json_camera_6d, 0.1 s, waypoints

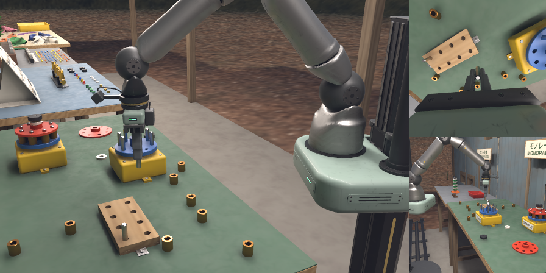R -167 42 978, 0 94 35, -7 -35 93, 10. Base. Camera 527, 0 -94 -35
{"arm": {"position": [-0.167, 0.042, 0.978], "rotation": [-0.997, 0.025, -0.070, -0.074, -0.349, 0.934], "gripper": 0.010}, "base": [0.000, 0.000, 0.000]}

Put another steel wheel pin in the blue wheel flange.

{"arm": {"position": [-0.178, 0.017, 1.019], "rotation": [-0.997, 0.024, -0.070, -0.074, -0.352, 0.933], "gripper": 0.000}, "base": [0.000, 0.000, 0.000]}
